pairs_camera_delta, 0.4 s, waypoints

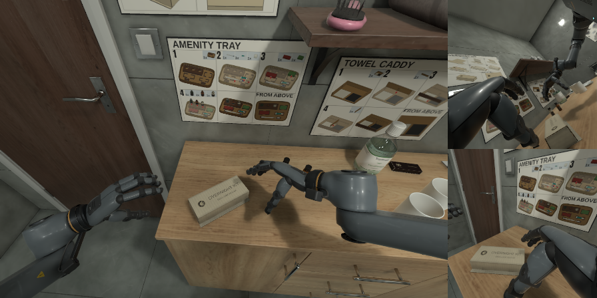R 101 111 539, -59 60 54, -27 -78 57, 96, tips 17 -12 122, 29 104 124, 6 106 124, -18 105 121. L -190 135 505, 78 9 62, -43 80 43, 85, tips 16 4 124, 28 -97 125, 6 -98 125, -17 -97 121. Base. Camera 1387, 0 -71 -71

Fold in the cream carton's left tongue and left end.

done
